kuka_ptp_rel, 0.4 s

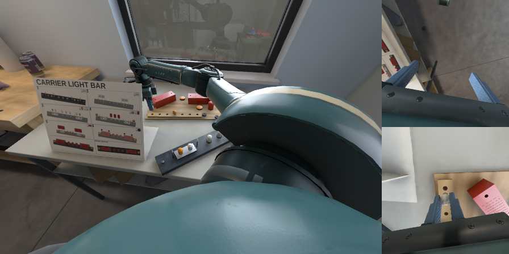R joints 76 42 -72 60 -104 93 -33, 581 -358 69, 0 0 -100, 76 -66 0, 19. L joints 124 42 -108 88 114 -97 44, 482 231 285, 0 0 -100, 0 100 0, 110. Torso joints 345. Base. Head -52 46. Camera 80 -63 475, 43 -55 -72, -78 -62 0

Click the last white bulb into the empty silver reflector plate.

R: PTP_REL {A1 0.31, A2 13.49, A3 2.48, A4 15.65, A5 3.90, A6 4.65, A7 -0.55}
R: GRIP(10.6)
